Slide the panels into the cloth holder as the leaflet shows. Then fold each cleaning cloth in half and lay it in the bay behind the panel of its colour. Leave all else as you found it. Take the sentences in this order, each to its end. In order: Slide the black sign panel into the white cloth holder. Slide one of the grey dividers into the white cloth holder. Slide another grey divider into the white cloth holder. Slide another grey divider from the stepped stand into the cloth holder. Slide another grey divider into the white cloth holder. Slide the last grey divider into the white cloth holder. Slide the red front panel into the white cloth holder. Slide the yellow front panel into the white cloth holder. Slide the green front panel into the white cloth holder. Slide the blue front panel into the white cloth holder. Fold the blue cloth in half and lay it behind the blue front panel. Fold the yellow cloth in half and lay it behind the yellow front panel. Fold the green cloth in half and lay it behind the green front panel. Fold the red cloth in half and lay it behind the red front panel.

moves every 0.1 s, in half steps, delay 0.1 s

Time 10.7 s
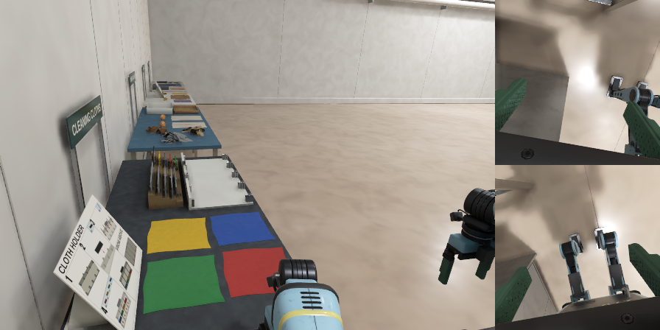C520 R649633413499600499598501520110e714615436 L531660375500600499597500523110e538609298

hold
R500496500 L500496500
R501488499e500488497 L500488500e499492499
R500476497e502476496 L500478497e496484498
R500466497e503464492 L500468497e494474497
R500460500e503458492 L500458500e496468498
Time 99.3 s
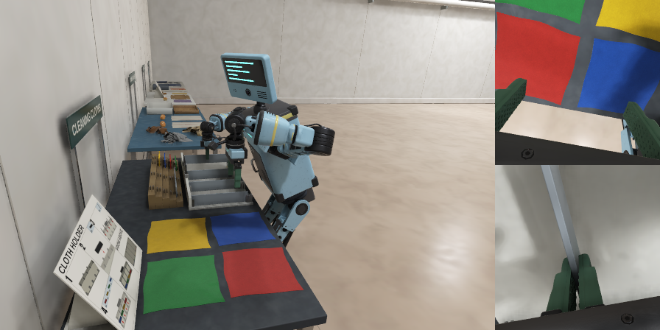C520 R438666733498600499524500403005e492600789 L493610509501600500476500597110e568569511

R500504500
R500504500
R500504500
R500504500
R500504500
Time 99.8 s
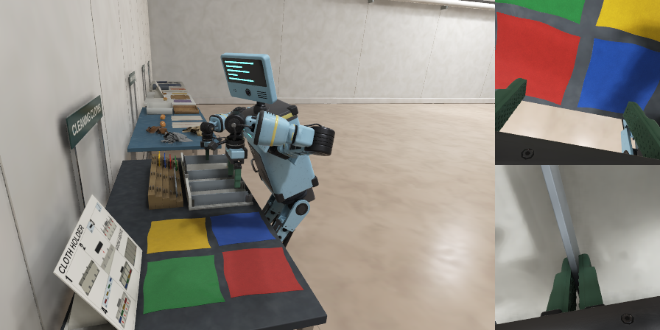C520 R438667733498600499524500403005e491600789 L493610509501600500476500597110e568569511

R500506500
R500508500
R500508500
R500510500
R500510500
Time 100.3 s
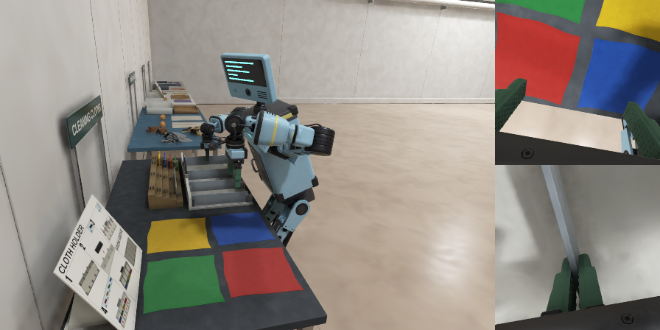C520 R438670733498600499524500403005e491600788 L493610509501600500476500597110e568569511

R500510500
R501510499
R501510499
R500510500
R500510500
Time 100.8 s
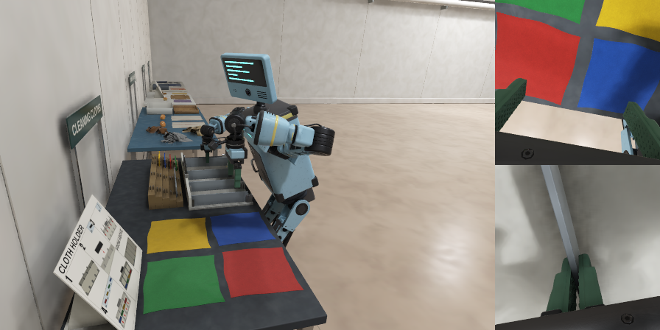C520 R438673733498600499524500403005e490600788 L493610509501600500476500597110e568569511

R500510500
R500510500
R500510500
R500508500
R500506500
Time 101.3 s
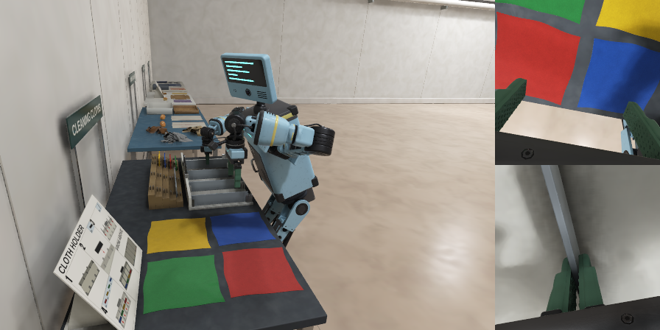C520 R438675733498600500524500403005e489600788 L493610509501600500476500597110e568569511

R500504500
R500504500
hold
R500502500
R500504500
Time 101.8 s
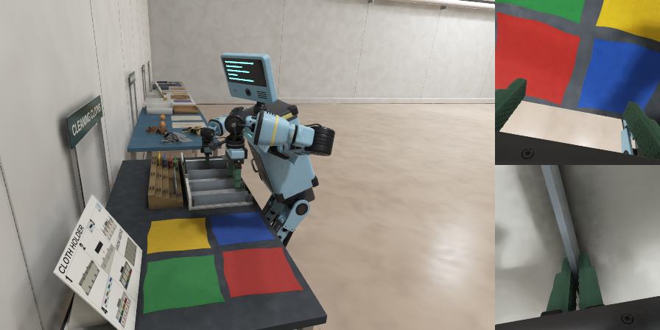C520 R438676733499600500524500403005e489600788 L493610509501600500476500597110e568569511

R500504500
R500500500
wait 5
R500500500500500500513
hold
hold
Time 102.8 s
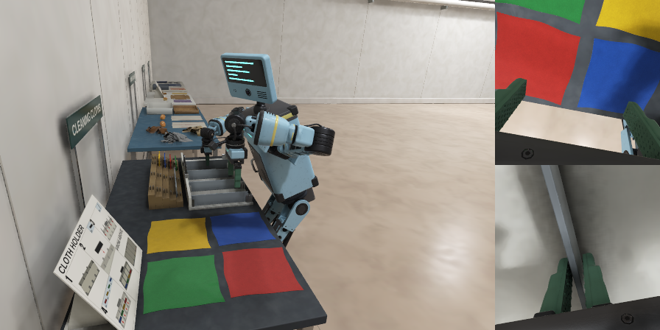C520 R438676733499600500524500403018e489600788 L493610509501600500476500597110e568569511

hold
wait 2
R500488500
R500474500
R500454500
R500438500
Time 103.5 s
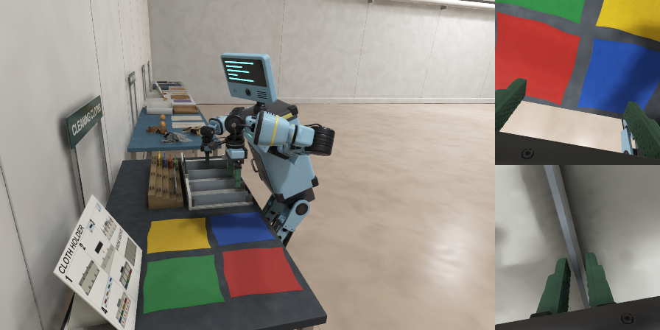C520 R438671734499600500524500403018e490600788 L493610509501600500476500597110e568569511

R500426500
R500424500500500500500
R500422500
R499422496500498500500
R492428483500490500500
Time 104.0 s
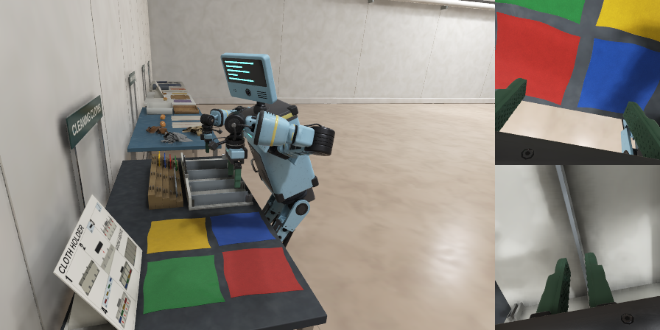C520 R438650733498600499525500403018e493598789 L493610509501600500476500597110e568569511

R485438467501480499500
R480458453501474499500
R477478444500470500500
R477490441500468500500
R477496441500466500500e439478470
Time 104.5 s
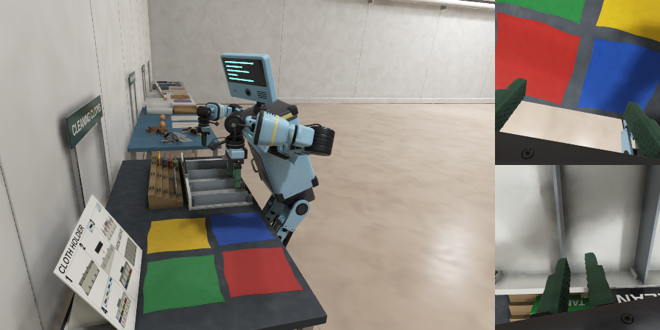C520 R433639721498600500548500412018e478594783 L493610509501600500476500597110e568569511

R477500441500466500500e441476467
R477500441500468500500
R477502441500468500500
R476500440500468500500
R477500441500468500500
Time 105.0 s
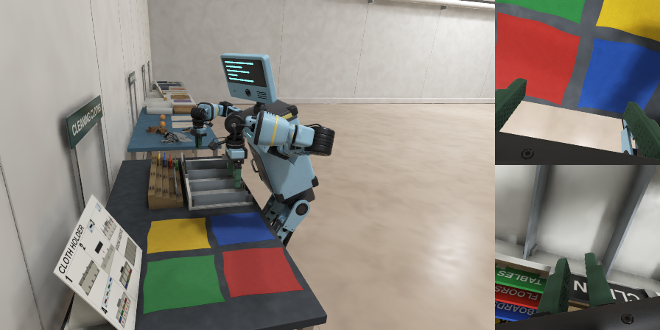C520 R426639703499600500575501434018e462588773 L493610509501600500476500597110e568569511

R477500441500466500500
R477500441500466500500
R477500441499468499500
R477500441499468501500
R476500443499468501500e463490450
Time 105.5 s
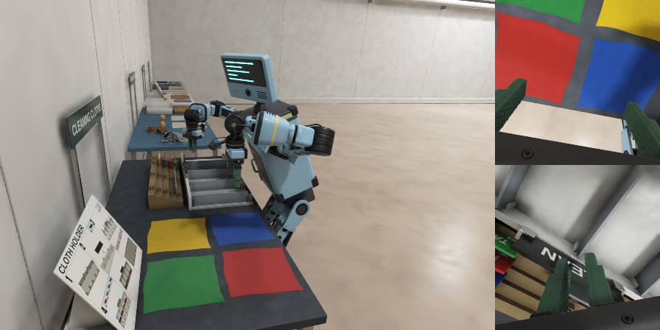C520 R420639688499600500591501458018e449586760 L493610509501600500476500597110e568569511

R476500443500468500500e465484445
R477500441500468500500e466488444
R476500440500466500500e467500445
R477500441500466500500e469500441
R477498441499468501500
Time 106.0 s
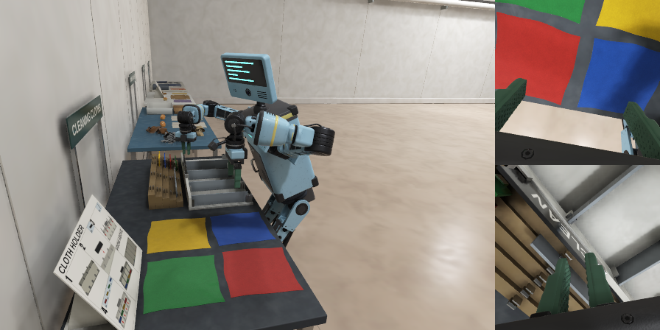C520 R414639672500600500599500488018e440584744 L493610509501600500476500597110e568569511

R477500441500468500500
R476504440500468500500
R476506437500468500500
R478516436499470501500
R480528436499474501500
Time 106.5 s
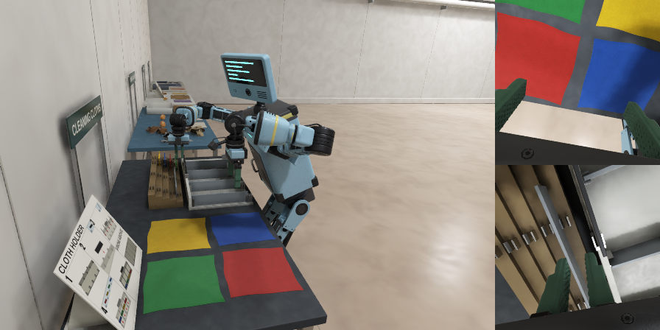C520 R407641655500600500598500518018e433585728 L493610509501600500476500597110e568569511

R484546446499484501500
R490560457
R495570472
R498576483
R499576493e497532489
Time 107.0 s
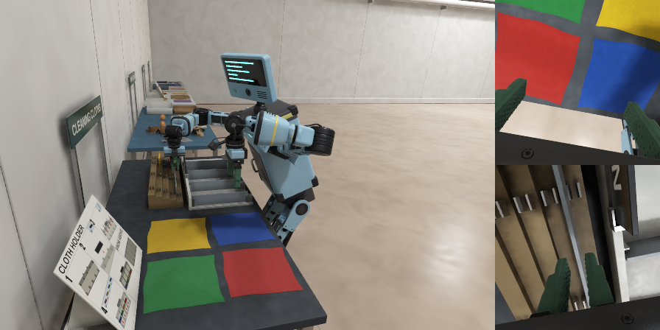C520 R404657645500600500597501525018e431594717 L493610509501600500476500597110e568569511

R499570499e500528497
R500552500
R501532501
R501514501
hold
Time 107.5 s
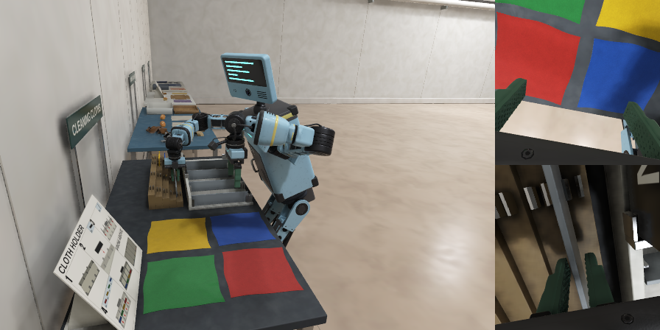C520 R404670644499600499597501525018e430600716 L493610509501600500476500597110e568569511

R500500500
hold
R500500500500500500482
hold
hold
hold
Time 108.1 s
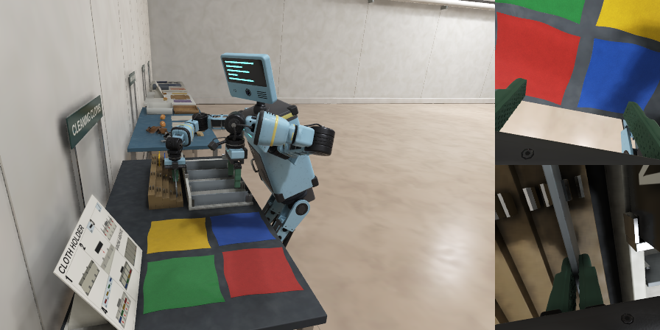C520 R404670644499600499597501525006e430600716 L493610509501600500476500597110e568569511

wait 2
R500486500
R500470500
R500446500
R500428500
R499414499
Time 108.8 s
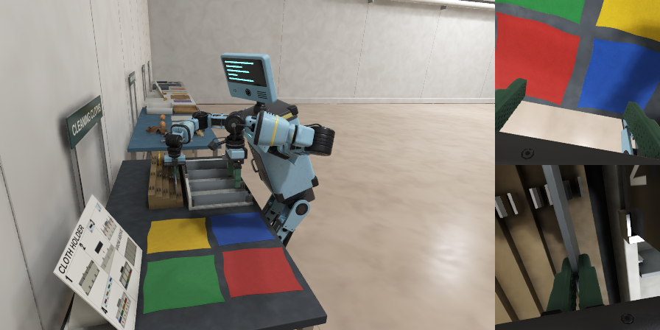C520 R404661645499600499597501525005e431595717 L493610509501600500476500597110e568569511

R500414503
R502416514500504500500
R505424528500510500500
R510448554500520500500e513468551
R514474575500526500500e518482574
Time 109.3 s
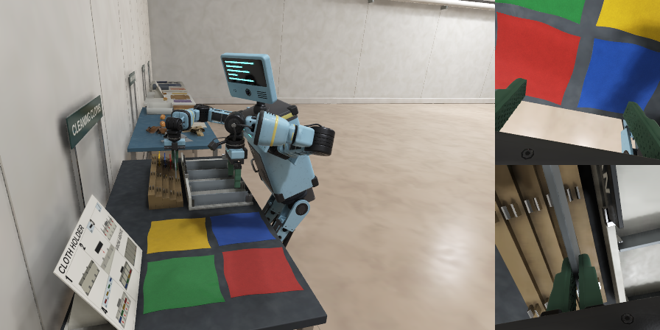C520 R406639651499600499599501517005e433584724 L493610509501600500476500597110e568569511

R513492587500528500500e521496580
R515500588500530497500e526500583
R516498587500530497500
R516498587500530500500
R516500587500530500500
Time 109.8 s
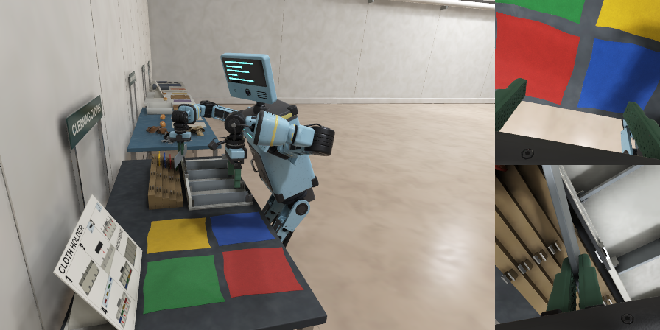C520 R410638673499600499600501492005e441584747 L493610509501600500476500597110e568569511

R516500587501530499500
R515500588501530499500
R513500587500528500500
R515498585500528500500
R516498587501530499500e555506558
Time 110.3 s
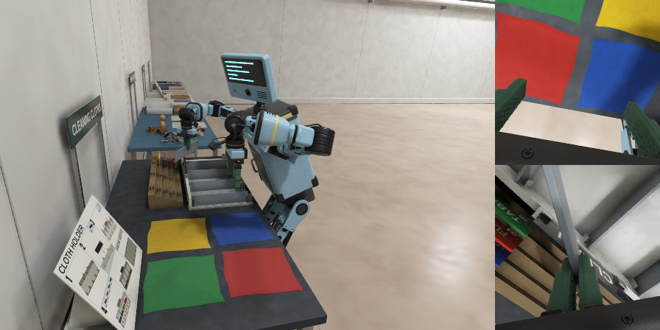C520 R414638697499600499593501464005e454587766 L493610509501600500476500597110e568569511

R516500587501530499500e559506557
R516500587500530500500
R516500587500530500500
R515498585501530499500
R515500585501530499500
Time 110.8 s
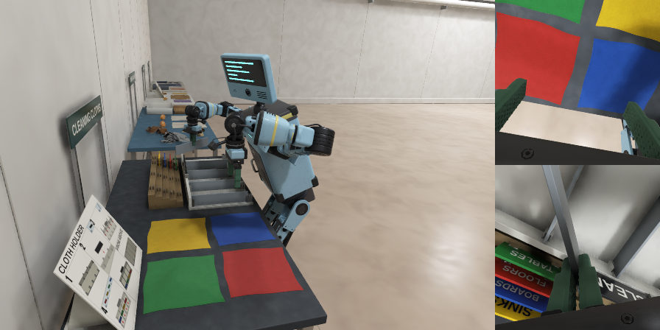C520 R419638721499600499579500439005e471591780 L493610509501600500476500597110e568569511

R515500588500528500500
R515500588500528500500
R516500587501530499500
R516500587501530499500
R515498585500530500500
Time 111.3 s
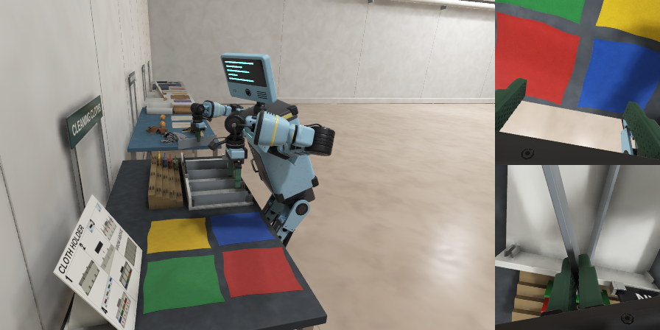C520 R423638745499600499559500419005e488596788 L493610509501600500476500597110e568569511

R516498587500530500500
R516500587501530501500
R515504585503530500500e544516511
R512514582501528499500e537518507 Le500502500
R508538564500522500500e531514504
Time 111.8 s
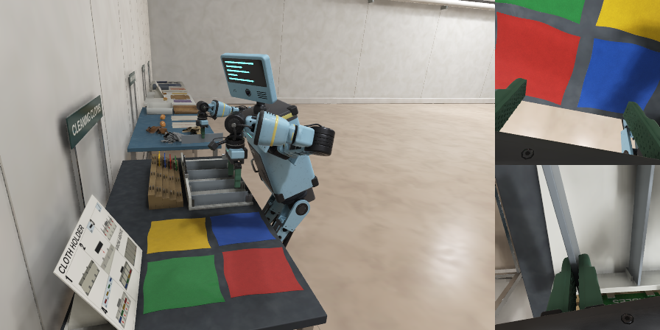C520 R428639768499600500534500406005e501601791 L493610509501600500476500597110e568569511

R503562544500514500500e524508499
R501578521e511506500
R496574504501502501500e506502500
R497558497e499502499
R499536499
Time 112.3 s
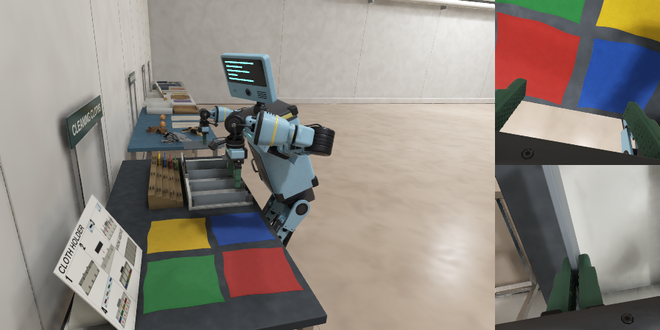C520 R428656776499600500525500403005e504602791 L492610509501600500476500597110e568569511

R499516499
hold
hold
hold
R500500500
R500504500
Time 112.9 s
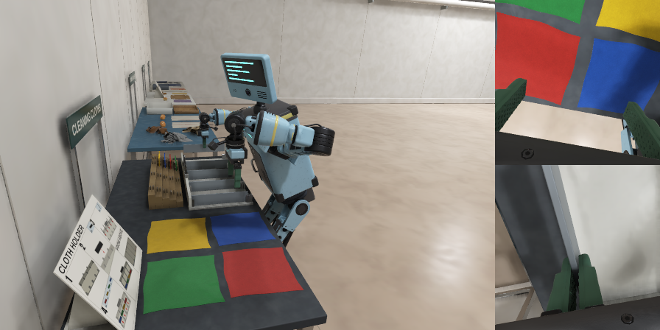C520 R428660776499600500525500403005e504602791 L493610509501600500476500597110e568569511

R500506500499500499500
R500508500
R499510499
R497510497
R496508498
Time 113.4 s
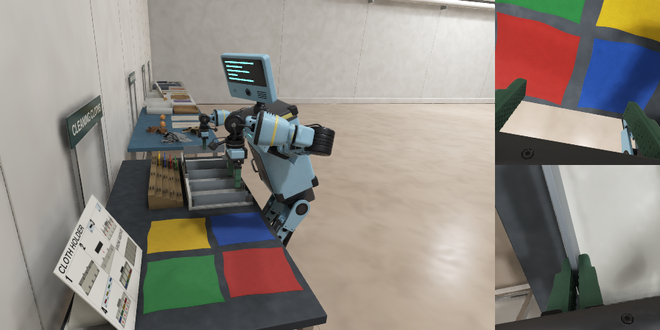C520 R427662776500600499525499403005e503602791 L493610509501600500476500597110e568569511

R497508500
R497508500
R499508499
R500508500
R500506500
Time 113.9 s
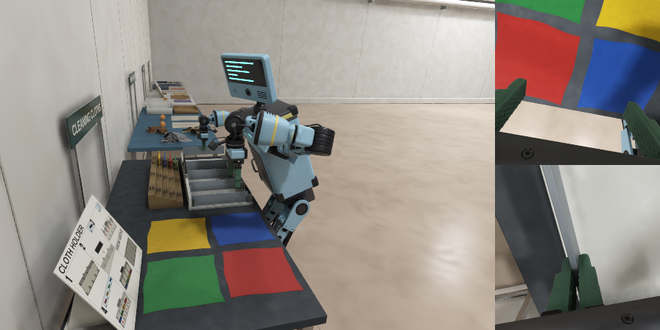C520 R427664776500600499525499403005e502602791 L493610509501600500476500597110e568569511

R500504500
R500502500
R500502500
R500504500
hold
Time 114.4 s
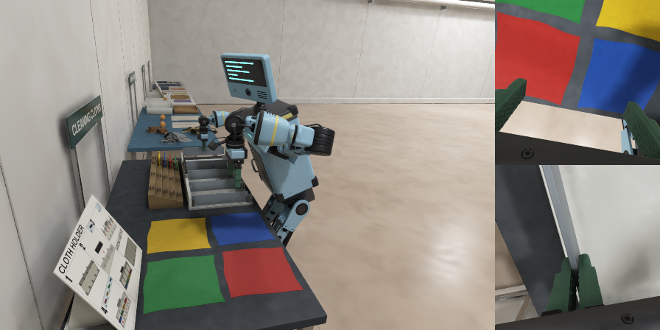C520 R427666776500600499525499403005e502601791 L493610509501600500476500597110e568569511

R500502500
R500504500
R500504500
R500504500
R501506499
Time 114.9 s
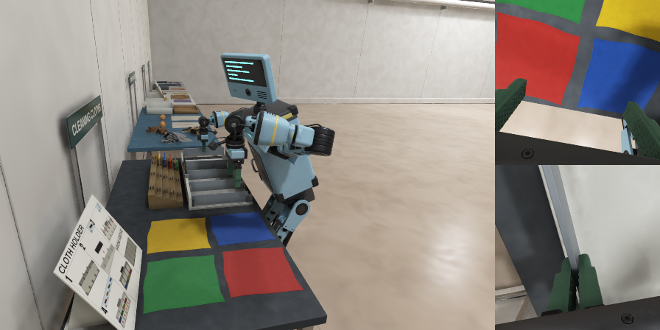C520 R426667776499600499525500403005e502601791 L493610509501600500476500597110e568569511

R501508499
R500510500
R500510500
R500510500
R501510499
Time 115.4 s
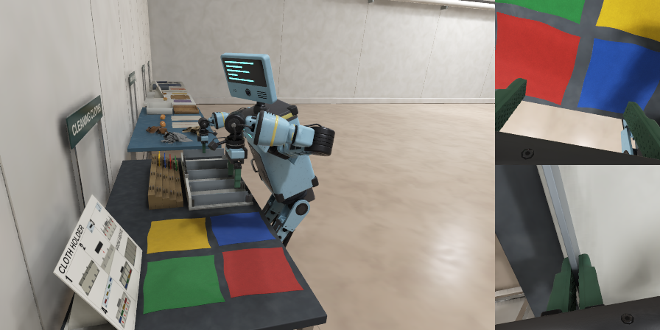C520 R427669776500600499525499403005e501601791 L493610509501600500476500597110e568569511

R501510499
R500510500
R500510500
R499510499
R499510499
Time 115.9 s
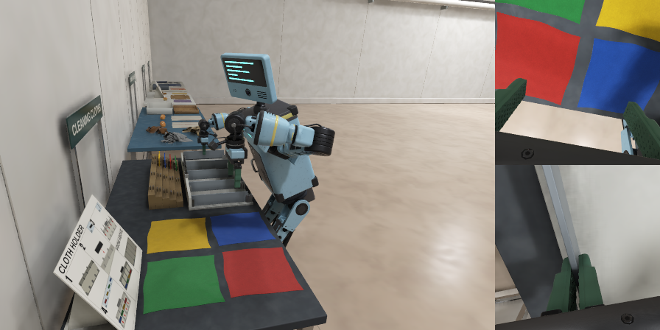C520 R427672776499600499525500403005e501601790 L493610509501600500476500597110e568569511

R500510500
R503510500
R501508499
R500506500
R500504500
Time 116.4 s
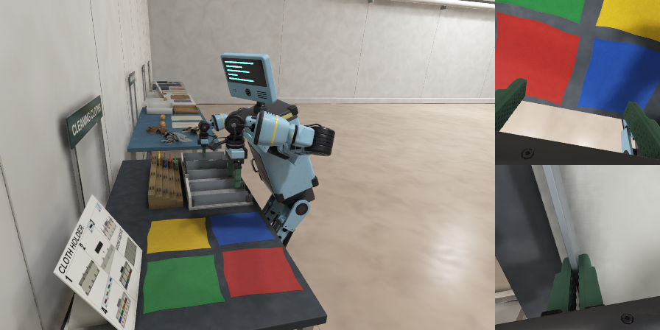C520 R427675776499600499525500403005e500601790 L493610509501600500476500597110e568569511

R500504500
hold
R500502500
R501504499
R500500500
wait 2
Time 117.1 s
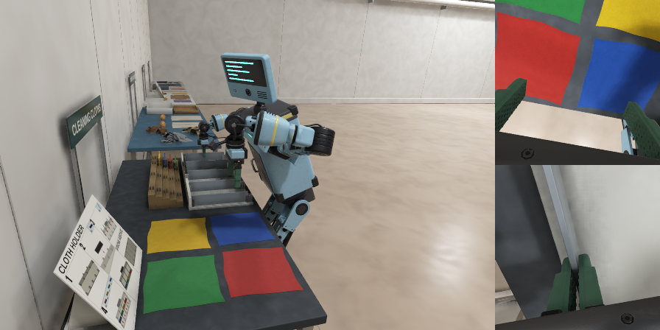C520 R427676776499600499525500403005e500601790 L493610509501600500476500597110e568569511

hold
hold
hold
R501500499500500500513
hold
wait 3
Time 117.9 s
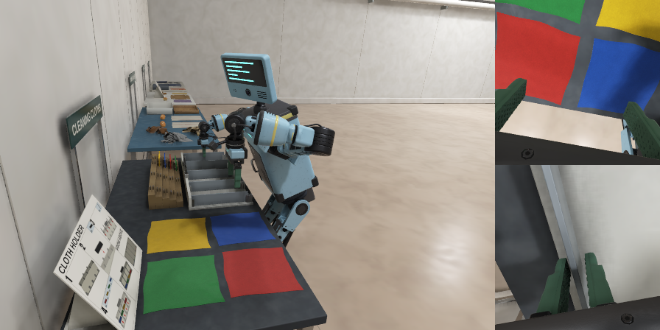C520 R427676776499600499525500403018e500601790 L493610509501600500476500597110e568569511

hold
R500488500
R500474500
R499452501
R500436500
R499426499
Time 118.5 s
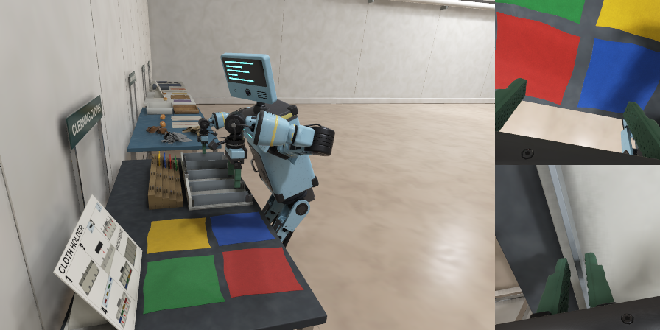C520 R427666776499600499525500403018e502601791 L493610509501600500476500597110e568569511

R497422497
R492424491500492500500
R482430481500484500500
R474450470500476500500
R467472462501470499500
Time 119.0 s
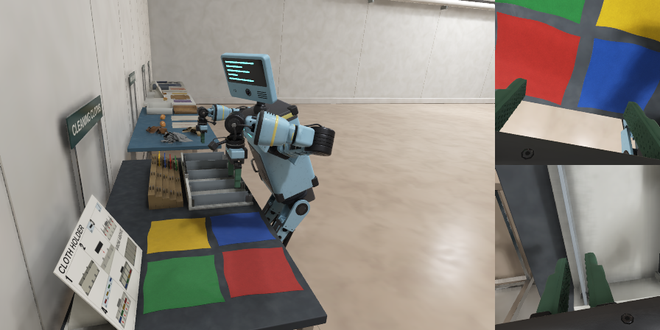C520 R423647772499600499535500406018e499599790 L493610509501600500476500597110e568569511

R464490457501466499500
R464500457500466500500
R466504458500466500500
R466504458500466500500
R466504458500466500500
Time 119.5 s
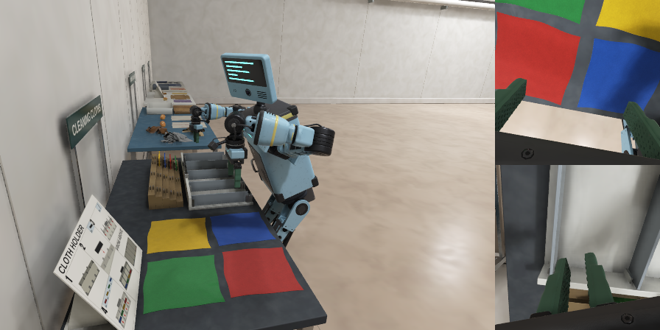C520 R414646760499600500564500423018e486597787 L493610509501600500476500597110e568569511

R464504459500468500500
R464506459500468500500
R466506458499466501500e458488482
R466504458499466501500
R466502458500468500500
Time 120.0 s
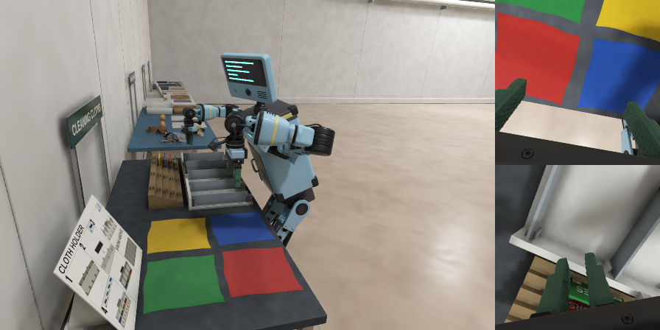C520 R404647749499600499585500447018e474594782 L493610509501600500476500597110e568569511

R466506458500466500500
R463504458500466500500
R466504458500466500500
R466504458499466501500
R466504458499468501500
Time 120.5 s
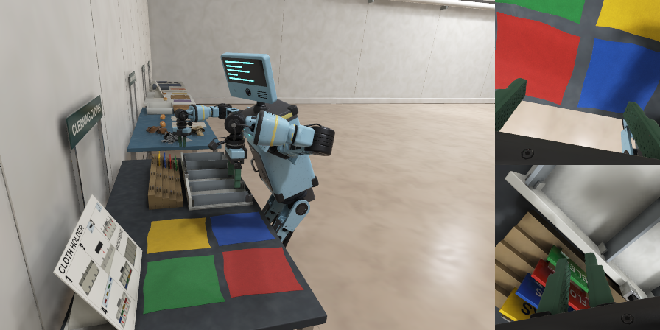C520 R394648737500600499597500476018e462593774 L493610509501600500476500597110e568569511

R466504458501468501500e458490465
R466504458501466501500
R464504459500466500500
R464508459500468500500
R466516458500468500500
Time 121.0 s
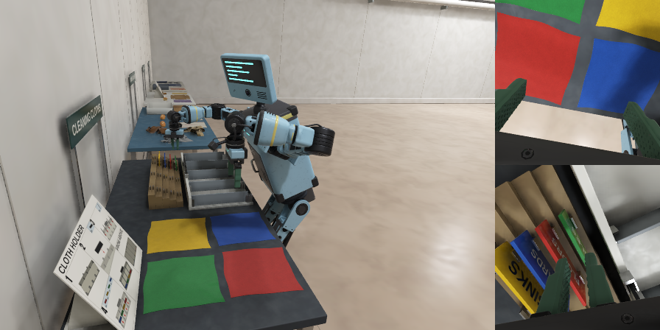C520 R384650726500600500600500508018e452592764 L493610509501600500476500597110e568569511

R470534462499470501500
R477556473500476500500
R486568485500488500500
R496568496
R500552500
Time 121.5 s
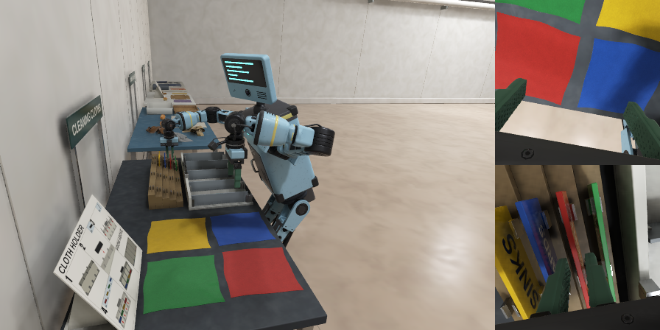C520 R379664720500600499597500525018e446597757 L492610509501600500476500597110e568569511

R503534500
R501516499
hold
hold
hold
R501500501500500500482
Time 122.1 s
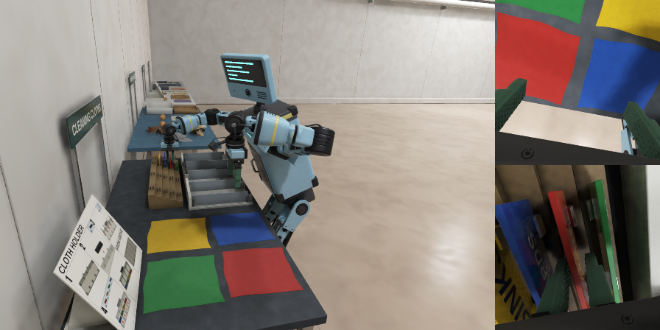C520 R379669720500600499597501524018e445599757 L493610509501600500476500597110e568569511

hold
hold
R500500500
hold
hold
R500488500
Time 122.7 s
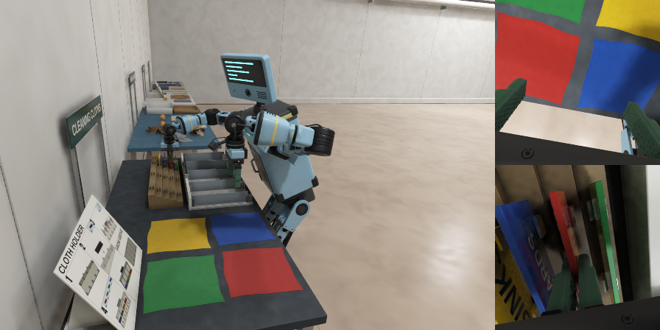C520 R379669720500600499597501524005e446599757 L493610509501600500476500597110e568569511

R500472500
R500448500
R500428500e504466504
R501416501
R506416503
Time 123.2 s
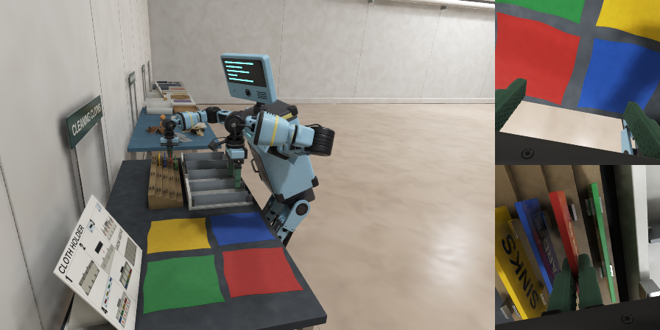C520 R379656720499600499597501524005e447593758 L493610509501600500476500597110e568569511

R522428512
R543442525
R561466536500500500500
R572488542
R575500542
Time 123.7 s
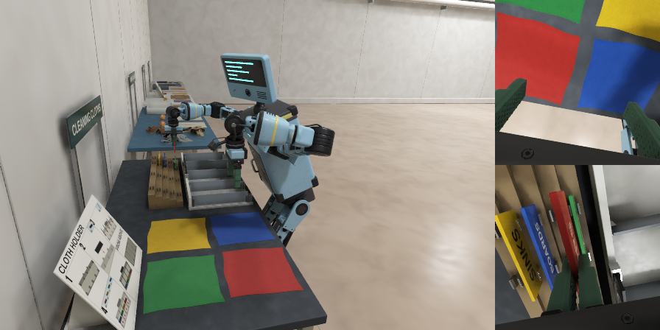C520 R390641726499600499597501525005e457590769 L493610509501600500476500597110e568569511

R575504542
R577506543
R577506543
R575508542
R575512542
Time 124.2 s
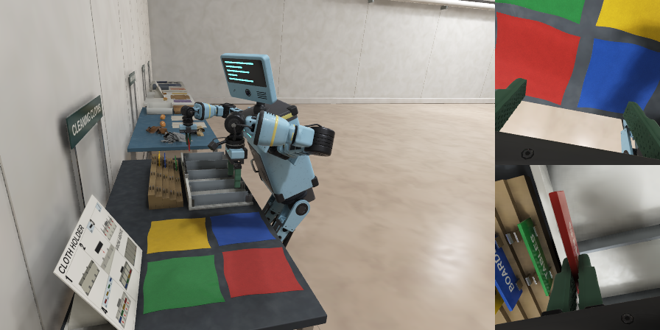C520 R411642737499600499597502525005e476594783 L493610509501600500476500597110e568569511

R574514540
R574516540
R574520540
R574524537e584524519 Le500498500
R574526537
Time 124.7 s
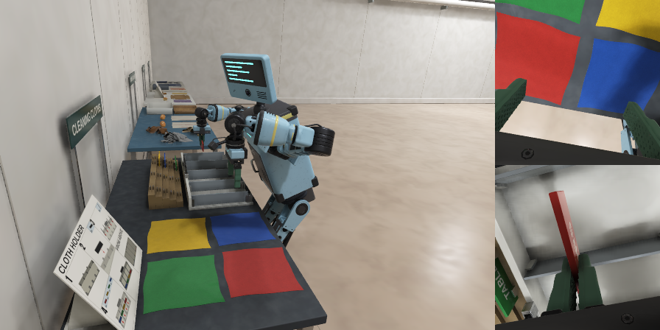C520 R432647748499600500597501524005e499600790 L493610509501600500476500597110e568569511

R573528536
R574528537
R571526537e592522498
R570526536e592522493
R564526533e585518488
